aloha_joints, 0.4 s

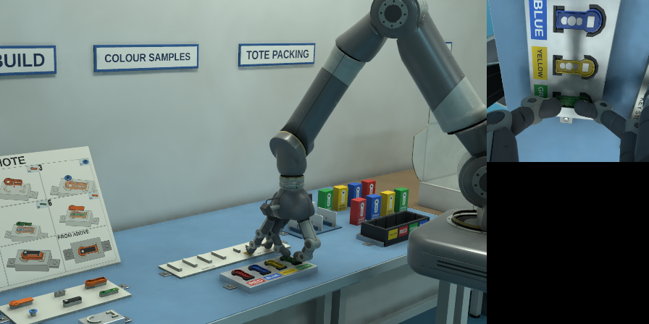R joints -22 27 -12 123 2 41 1, 474 93 25, -7 2 -100, 98 -18 -7, 16, tips 0 -21 158, 30 116 165, 0 19 159, -30 115 164. Torso joints 701. Camera -378 1419 605, 59 -78 -21, -79 -61 3
[-0.392, 0.463, -0.216, 2.144, 0.029, 0.722, 0.010, 0.11, 0.000, -0.021, 0.158, 0.030, 0.116, 0.165, 0.000, 0.019, 0.159, -0.030, 0.115, 0.164, 0.701]

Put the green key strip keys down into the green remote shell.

[-0.390, 0.466, -0.215, 2.143, 0.030, 0.723, 0.008, 0.13, 0.000, -0.023, 0.158, 0.030, 0.114, 0.166, 0.000, 0.021, 0.160, -0.030, 0.116, 0.164, 0.701]
